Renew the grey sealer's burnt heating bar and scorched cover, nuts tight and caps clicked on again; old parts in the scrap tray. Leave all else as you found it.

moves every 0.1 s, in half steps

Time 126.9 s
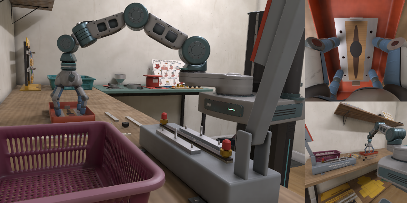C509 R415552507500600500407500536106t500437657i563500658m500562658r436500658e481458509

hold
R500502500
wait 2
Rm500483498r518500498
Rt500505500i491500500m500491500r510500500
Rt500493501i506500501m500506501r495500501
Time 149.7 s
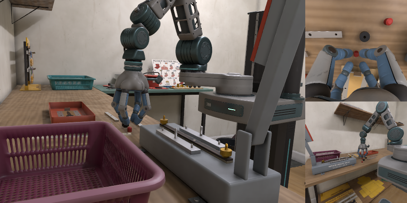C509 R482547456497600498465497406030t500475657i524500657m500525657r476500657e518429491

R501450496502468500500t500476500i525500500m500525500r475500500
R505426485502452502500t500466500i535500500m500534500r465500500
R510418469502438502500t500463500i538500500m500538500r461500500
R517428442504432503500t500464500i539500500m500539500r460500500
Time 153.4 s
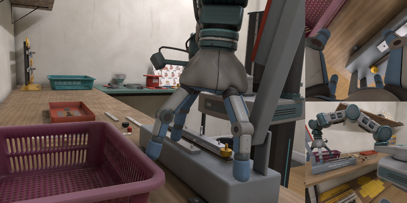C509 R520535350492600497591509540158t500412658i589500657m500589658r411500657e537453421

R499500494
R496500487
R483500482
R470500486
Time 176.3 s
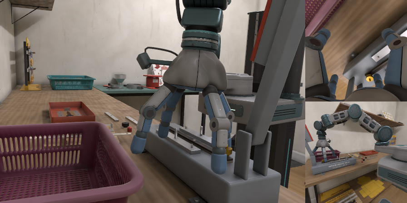C509 R515535356492600496591509540154t500411657i589500657m500584658r411500657e534450425

R524500505m500502499
Rm500504499
hold
hold
Rm500501500
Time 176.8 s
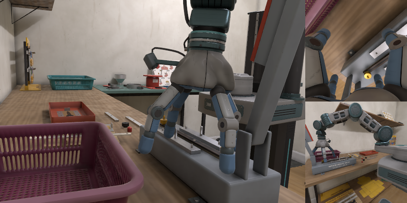C509 R517535356492600496591509540157t500411657i589500657m500588657r411500657e535449426

R502496500500504500500t500507500i494500500m500494500r506500500
R512484502496524497500t500513500i488500500m500488500r512500500
R522474504493544495500t500512500i488500500m500488500r512500500e501490516
R523476508493546495500t500512500i489500500m500489500r512500500
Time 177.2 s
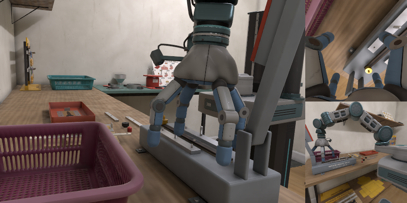C509 R519532356493600495597508524136t500423657i579500658m500578658r421500658e536448428

R519486510495540495500t500512500i489500500m500489500r512500500
R518492512497536495500t500512500i488500500m500489500r512500500
R520492514497534495500t500512500i488500500m500489500r512500500
R520492514495534495500t500512500i489500500m500489500r512500500
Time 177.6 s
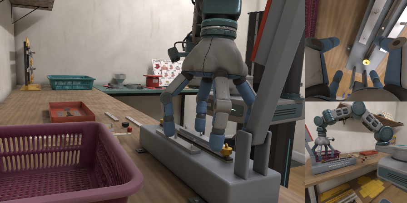C509 R524530359494600493600505495109t500437657i566500658m500566658r435500658e537445432

R522494512495534495500t500512500i488500500m500489500r512500500
R521498506497532495500t500512500i488500500m500488500r512500500
R522500502497530495500t500512500i488500500m500488500r512500500
R521502498497530495500t500512500i488500500m500488500r512500500
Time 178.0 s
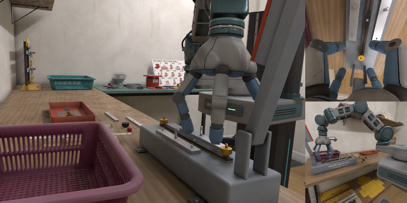C509 R528529360496600492596502473084t500451658i554500658m500554658r447500658e538442434

R519506496497530495500t500512500i488500500m500488500r512500500
R518512493499526496500t500512500i487500500m500487500r513500500
R513516494498520498500t500512500i487500500m500487500r513500500
R507518497t500512500i487500500m500487500r513500500
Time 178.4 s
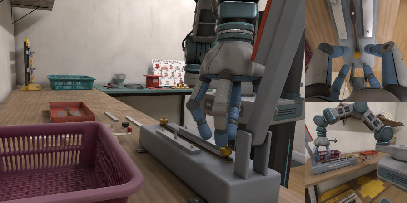C509 R532531359496599490588499452051t500468658i537500658m500538658r463500658e539443433

R502520500t500505500i487500500m500487500r512500500
R500522500t500504500i494500500m500494500r506500500
R500522500i495500500m500494500r505500500
Rt500505499i495500498m500495498r505500498
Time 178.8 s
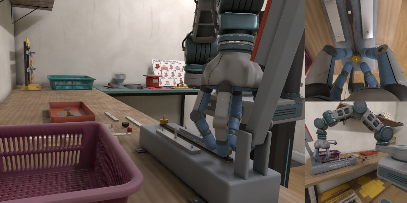C509 R532536359496599490588498452033t500475658i527500658m500527658r474500658e539444432

R500504502t500501500i498500500m500497500r502500500
Ri499500500m500499500
R500500500
Rt500505500i495500500m500495500r505500500
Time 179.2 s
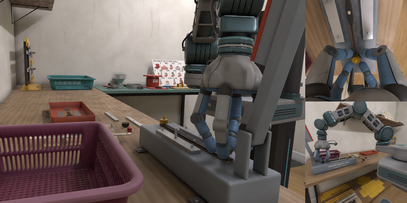C509 R532537359496599490588498452029t500476658i524500658m500524658r476500658e539444432

hold
Rt500505500i495500500m500495500r506500500
R500500500500500498500t500505500i495500500m500495500r505500500
Rt500505500i495500500m500495500r505500500
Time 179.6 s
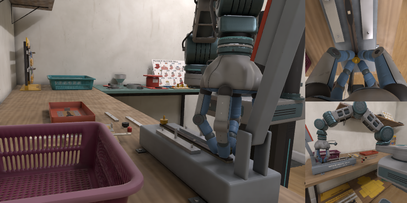C509 R532537359497599490588498452016t500483658i518500658m500518658r482500658e539445432

R500500500500494498500t500501500i495500500m500495500r506500500
R500500500503488496500t500503498i497500498m500497498r504500498
R498500500503486494500t500507496i491500495m500491495r510500495
R498502500503482493500t500511495i485500492m500485492r516500491
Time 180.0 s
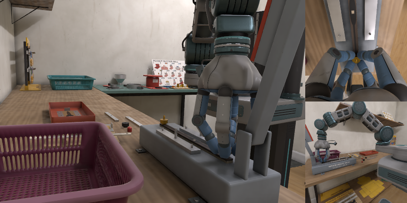C509 R532537359501600492591496459014t500484657i517500657m500517657r484500658e537445432

R498500500503482493500t500512494i483500491m500483491r517500490
R498498500503482493500
R500498500501482494500
R500498500501486494500
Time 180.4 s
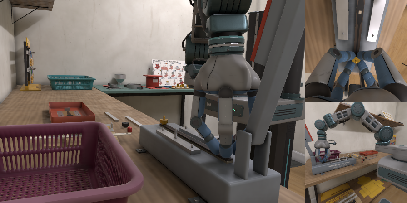C509 R532536359507600494596492472013t500484657i516500657m500516657r484500657e535447430

R500496500501492496500
R500496500
R500496500
hold
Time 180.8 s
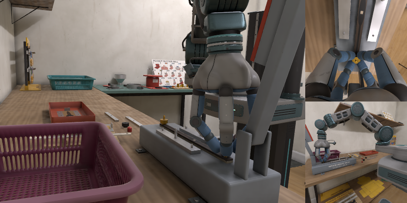C509 R532536359508600495596491474013t500484657i516500657m500516657r484500657e534447430

hold
hold
R502486500
R500472500
R500466502502502500500
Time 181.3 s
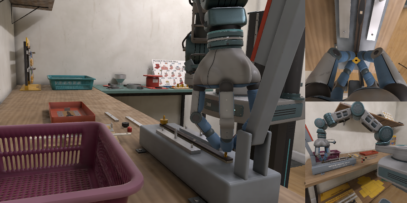C509 R532533359508600495596491474013t500484657i516500657m500516657r484500657e534446431

R499466506502508500500
R488472528502518500500
R475478556502530500500
R464486581502540500500e484468572
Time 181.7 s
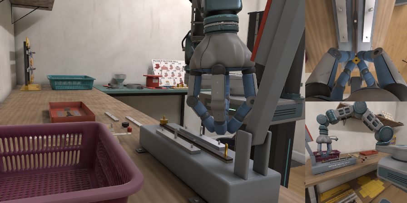C509 R530527365507600495592492462013t500484657i516500657m500516657r484500657e534441437

R457492594504546501500
R454496601504548501500
R454500603504548501500
R454500603504550501500
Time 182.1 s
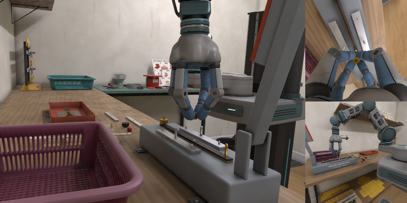C509 R520526386504600495573493432013t500484657i516500657m500516657r484500657e530433455

R454500601504550501500
R456500602504548501500
R456500602504548501500
R454500601502548500500
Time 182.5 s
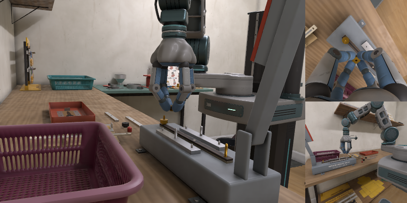C509 R510526408502600495543495410013t500484657i516500657m500516657r484500657e529428472

R454500601502548500500
R454504601502550500500
R454510599502550500500
R458532590502548500500
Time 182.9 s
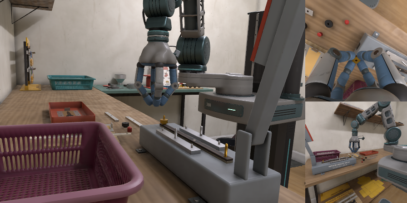C509 R500527430500600496507496400013t500484657i516500657m500516657r484500657e529425488

R465558577500548500500
R478582551500548500500
R489594526502546502500e470524468
R497582507502532502500
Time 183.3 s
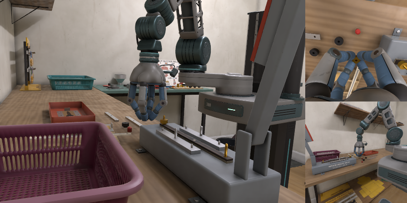C509 R495544442498600496471496404013t500484657i516500657m500516657r484500657e524427487

R500560502500516502500
R500540498498506500500
R500526500t500510495m500483490r516500492
hold
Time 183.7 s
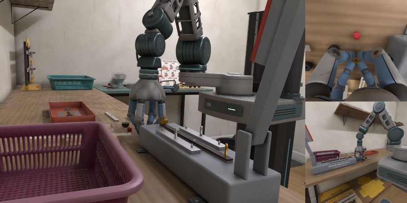C509 R495554442498600496464496407013t500484657i516500657m500516657r484500657e520431481

R502502500
hold
hold
Rt500508497i488500494m500487494r512500494
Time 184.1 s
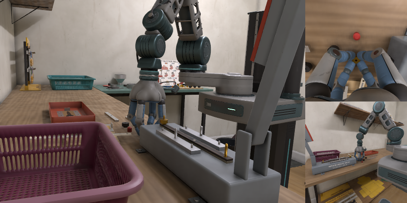C509 R495554442498600496464495407013t500484657i516500657m500516657r484500657e520431481

Rt500503499i496500498m500496498r504500498
Rt500499500i501500500m500501500r499500500
Rt500497500i503500500m500503500r497500500
Rt500495500i505500500m500505500r495500500
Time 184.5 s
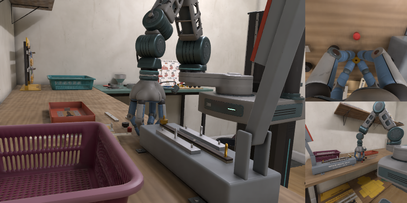C509 R495554442498600496464495407017t500482658i518500658m500518657r482500658e520431481

Rt500492500i508500500m500508500r492500500
Rt500492500i506500500m500506500r494500500
Rt500494500m500503500
R498496500t500496500i501500500
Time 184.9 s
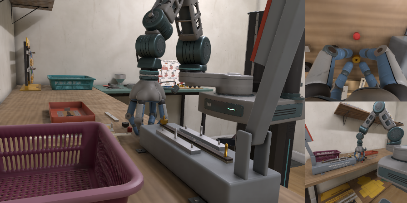C509 R495554442498600496464495407030t500475657i525500657m500525657r476500658e520431481

R500482500500506500500
R500466500500520500500t500501500
R500450500500554498500t500502500
R500440500501588496500
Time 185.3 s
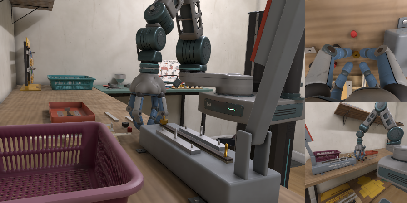C509 R495549442497600496453495412032t500473657i525500657m500525657r475500658e523428485

R500436498499606496500
R500434498499610496500t500501500
R504436491499610496500
R508442479499610496500
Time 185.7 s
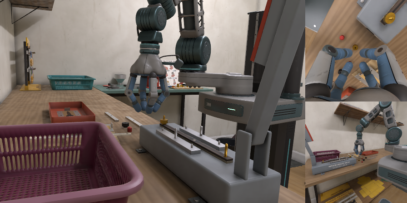C509 R495533442498600497402497480031t500475657i525500657m500525657r475500658e528424491

R517458463501610496500
R524474450501610496500
R527488442501610496500e499504463
R528496438500610498500e498506459
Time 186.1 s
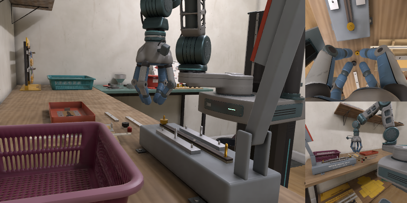C509 R500526432499600499419500558031t500475657i525500657m500525657r475500658e530423486

R528500440500612498500
R528502440500610498500
R526500448500596498500
R520500457500578500500
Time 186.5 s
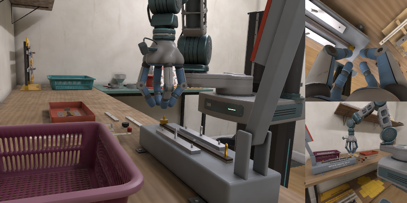C509 R506526419500600500484500599031t500475657i525500657m500525657r475500658e531424476

R513500476500546500500
R503500493500516500500
hold
hold
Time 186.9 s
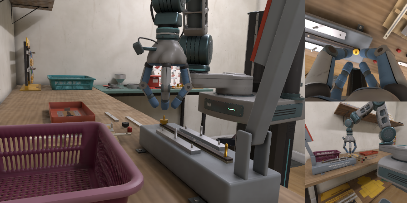C509 R507526416500600500505500600031t500475657i525500657m500525657r475500658e531425474

R500520500500506500500i499500500m500499500r502500500
R500538500500510500500t500504499i494500498m500494498r507500498
R500540500500508500500t500501500i499500500m500499500r501500500
R500532500500506500500
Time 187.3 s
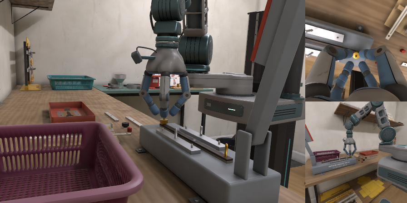C509 R507533416500600500510500600025t500477657i522500657m500522657r479500657e530426470

R500524500
R500520500
R500512500
hold
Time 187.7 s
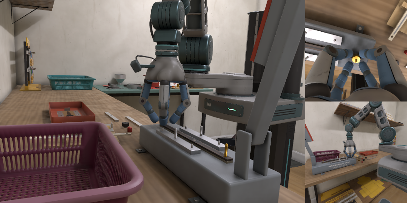C509 R507537416500600500511500599028t500476657i524500657m500523657r477500657e529427468

hold
hold
R500500500500496500500t500504500i495500500m500495500r505500500
R500500500500490500500
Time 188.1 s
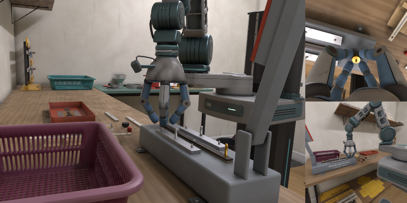C509 R507537416500600500509500600024t500478657i522500657m500521657r478500658e529427468

R500500500500484500500t500505500i495500500r505500500
R500500502500474500500t500505500i495500500m500495500r505500500
R500500502500442500500t500505500i495500500m500495500r505500500
R500500500500410500500t500505500i495500500m500495500r503500500
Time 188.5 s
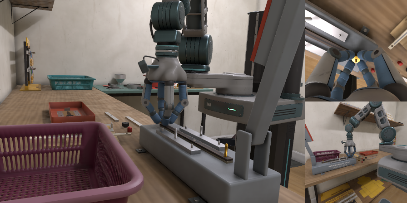C509 R507537416500600500476500597015t500483658i517500658m500517658r482500658e529427468

R500500500500396500500t500502499i496500498m500496498r505500498
R500500500500392500500t500507496i489500494m500489494r512500494
R500500500500392500500t500511493i483500489m500483489r518500489
R500500500500392500500i482500489m500482489r519500489
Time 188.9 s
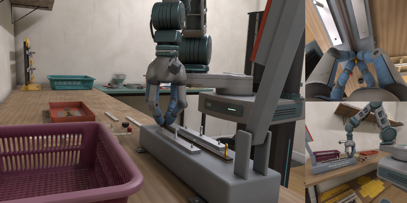C509 R507537416500600500414500550013t500484657i516500657m500516657r484500657e528427469

R500498500500392500500t500511494i483500490m500483490
R500498500500392500500r517500490e496506509
R500498500500392498500
R500498500500392498500
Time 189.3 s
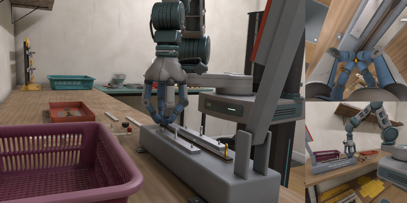C509 R507537416500600500404500472013t500484657i516500657m500516657r484500657e528428470

R500498500500392500500
R500498500498392500500
R500498500500392500500
R500498500500392500500
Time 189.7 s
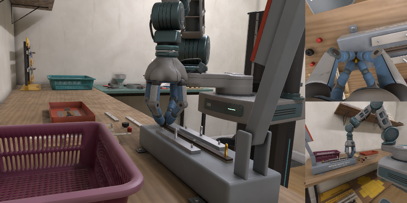C509 R507537416500600500454500411013t500484657i516500657m500516657r484500657e527429470

R500498500500392500500
R500496500500392500500
R500498500500392500500
R500498500500392500500
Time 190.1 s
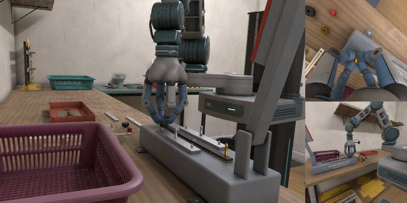C509 R507537416500600500522500403013t500484657i516500657m500516657r484500657e527429471

R500496500500392500500
R500498500500392500500
R500498500500392500500
R500496500500392502500e501506506
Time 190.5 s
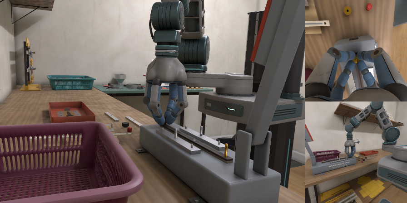C509 R507537416500600500591500458013t500484657i516500657m500516657r484500657e527429471

R500496500500392502500
R500496500498392500500
R500498500500392500500
R500496500500390500500
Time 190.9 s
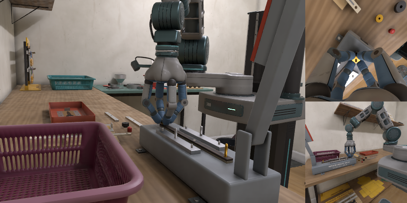C509 R507537416500600500593500537013t500484657i516500657m500516657r484500657e527430472

R500496500500390500500
R500498500500400500500
R500496500500438500500
R500496500500476500500
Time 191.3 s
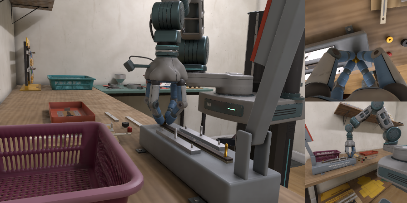C509 R507537416500600500557500582013t500484657i516500657m500516657r484500657e527430472

hold
hold
R500498500500506500500t500508496i487500493m500487493r513500493
R500498500500510500500t500503499i496500498m500496498r505500498
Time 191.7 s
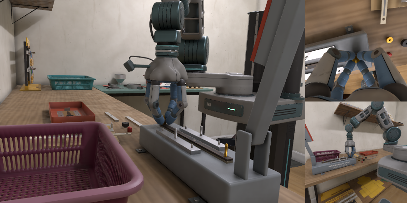C509 R507537416500600500559500581013t500484657i516500657m500516657r484500657e527430472

R500496500500522500500t500499500i501500500m500501500r499500500
R500498500500536500500t500497500i503500500m500503500r497500500
R500498500500564500500t500495500i505500500m500505500r495500500
R502500500500590500500
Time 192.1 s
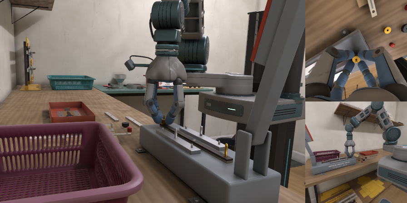C509 R507536416500600500584500554021t500480657i520500657m500520657r480500657e527430472

R500500500500602500500e499506504
R500500502500606500500t500498500i502500500r498500500
R499500504500606500500m500501500
R500500498500604500500i501500500m500501500r499500500
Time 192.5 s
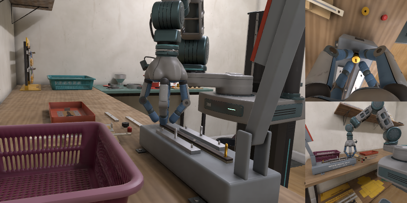C509 R507536416500600500598500479026t500477657i522500657m500522657r477500657e527430472

R500500498500604500500i501500500r499500500
R500500500500604500500
R500500502500606500500
R500500500500606500500
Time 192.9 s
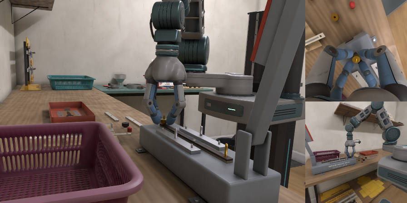C509 R507537416500600500554500416027t500477657i523500657m500523657r477500657e527430472

R500500500500604500500
R500500500500604500500
R500500500500604498500
R500500500500606498500
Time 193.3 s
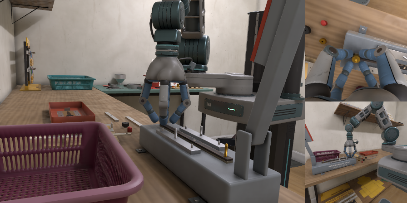C509 R507537416500600500489500401027t500477657i523500657m500523657r477500657e527429471

R500500500500606500500
R500500500500604500500
R500500500500604500500e500502502
R500500500500604500500
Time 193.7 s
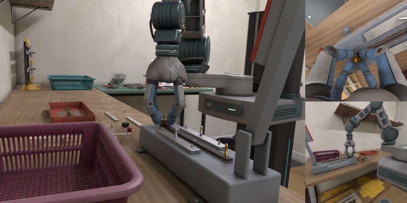C509 R507537416500600500416500446027t500477657i523500657m500523657r477500657e528429470

R500500502500604500500
R500500500500604500500
R500502500500606500500
R500500500500606500500
